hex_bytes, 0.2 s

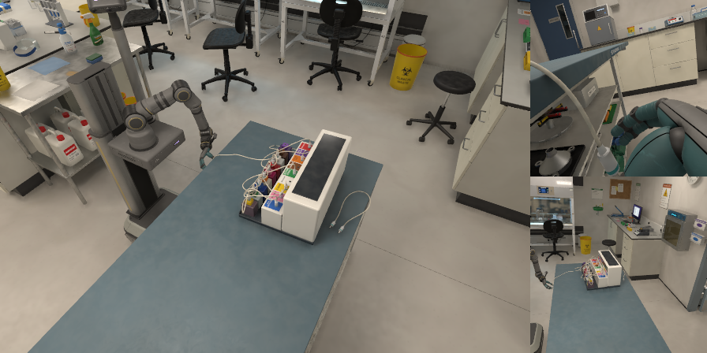R -298 1217 1237, 60 49 -62, -69 -7 -72, 50, tips 13 8 104, 20 71 105, 6 71 105. Base. Camera 1977, -1 72 69, 100 1 0

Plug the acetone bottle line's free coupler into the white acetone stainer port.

8038018087F780C7FC615800800800800800800800800800800800800
